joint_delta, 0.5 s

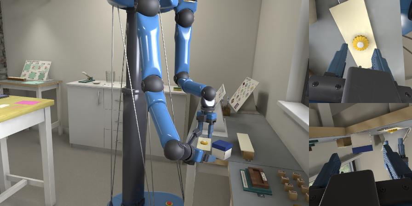R joints 39 12 47 58 -98 51, 410 -245 877, 23 90 -37, -97 25 0, 88. L joints -40 -4 94 0 -90 -64, 333 5 881, 0 0 -100, -97 24 0, 50. Torso joints 841. Base. Camera 692 -1190 1318, -48 85 -22, 86 50 4

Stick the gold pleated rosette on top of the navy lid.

R500501499500500500500 L498506459500535502500 B500500500
